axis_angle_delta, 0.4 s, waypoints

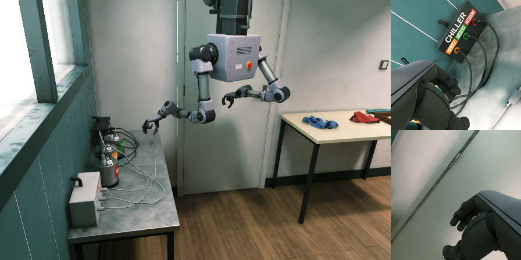R 290 -283 201, 32 1 -95, 94 14 32, 34, tips 15 22 124, 23 72 125, 5 71 125, -11 40 66, -27 37 60. L 341 385 116, -12 29 -95, -67 -73 -13, 40, tips 15 -20 124, 23 -74 125, 5 -74 125, -11 -40 66, -27 -38 59. Base. Camera -1207 1299 878, 71 -60 -38, -64 -77 3

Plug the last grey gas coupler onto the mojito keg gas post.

right position: 0.0 0.0 0.0; gripper: 3.4; thumb: 0.0 0.0 0.0; index: 0.0 0.0 0.0; middle: 0.0 0.0 0.0; ring: 0.0 0.0 0.0; little: 0.0 0.0 0.0
left position: 4.3 -3.2 -6.6; rotation: -0.78 -0.35 0.53 24.3; gripper: 4.0; thumb: 0.0 0.1 0.0; index: 0.0 0.0 0.0; middle: 0.0 0.0 0.0; ring: 0.0 0.0 0.0; little: 0.0 0.0 0.0
base: 0.0 0.0 0.0
